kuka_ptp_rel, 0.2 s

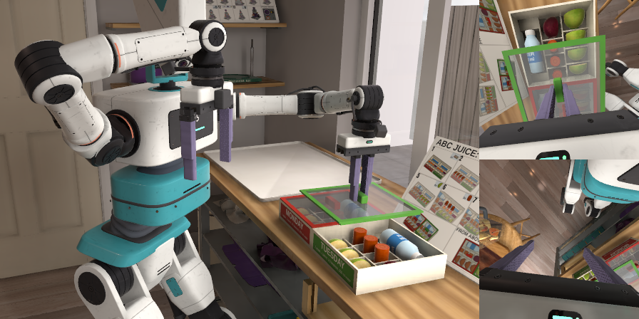R joints 146 48 -108 117 -47 97 -115, 316 -197 1098, 0 0 -100, 0 100 0, 128. L joints 91 29 -77 76 -92 104 3, 544 178 944, -1 0 -100, -69 -73 1, 19. Torso joints 302. Base. Camera 812 -992 1394, -45 84 -29, 88 47 0

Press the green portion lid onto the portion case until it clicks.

R: PTP_REL {A1 0.05, A2 -0.04, A3 0.03, A4 0.03, A5 0.05, A6 0.00, A7 0.07}
L: PTP_REL {A1 0.67, A2 -10.91, A3 -1.38, A4 -15.13, A5 -1.95, A6 -1.97, A7 -4.30}
L: GRIP(0.0)
